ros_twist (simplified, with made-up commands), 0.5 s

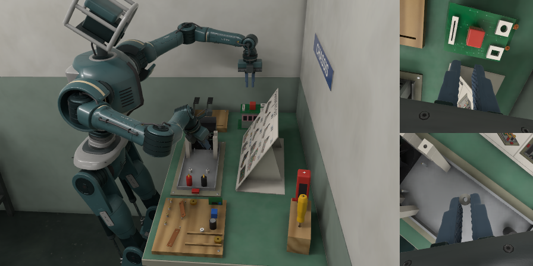R 392 52 126, 27 40 -88, 83 -55 1, 12. L 514 478 216, 2 1 -100, 99 12 2, 16. Base. Camera 731 -1267 995, -23 83 -51, 97 24 -4

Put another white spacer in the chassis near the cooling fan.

right_twist: {linear: {x: -0.041, y: 0.197, z: -0.033}, angular: {x: 0.01, y: 0.00, z: -0.18}}
right_gripper: {position: 0.009}
left_twist: {linear: {x: 0.000, y: 0.000, z: 0.000}, angular: {x: 0.00, y: 0.00, z: 0.00}}
left_gripper: {position: 0.016}
cmd_vel: {linear: {x: 0.000, y: 0.000}, angular: {z: 0.000}}
